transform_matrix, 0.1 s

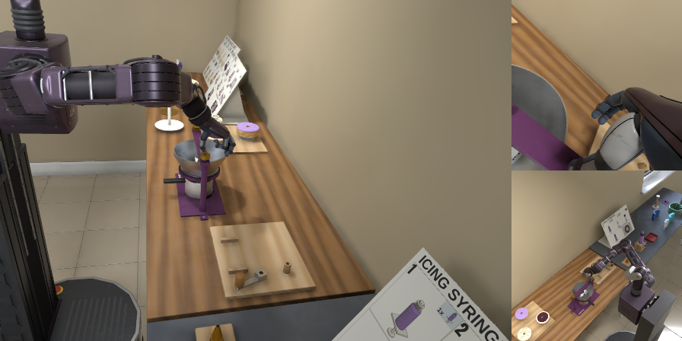R 503 -38 204, -1 0 -100, 100 4 -1, 57, tips 16 1 104, 20 71 106, 6 71 105, -8 34 55, -18 33 50. Base. Camera 364 -1036 707, 22 85 -48, 97 -20 10
matrix: -0.039 0.999 -0.011 0.503 0.999 0.039 0.000 -0.038 0.001 -0.011 -1.000 0.204; gripper: 0.057; thumb: 0.016 0.001 0.104; index: 0.020 0.071 0.106; middle: 0.006 0.071 0.105; ring: -0.008 0.034 0.055; little: -0.018 0.033 0.050
base: 0.000 0.000 0.000

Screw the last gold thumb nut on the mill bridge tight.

matrix: -0.039 0.999 -0.007 0.514 0.999 0.039 0.000 -0.045 0.000 -0.007 -1.000 0.204; gripper: 0.046; thumb: 0.012 0.013 0.104; index: 0.020 0.072 0.105; little: -0.017 0.033 0.049
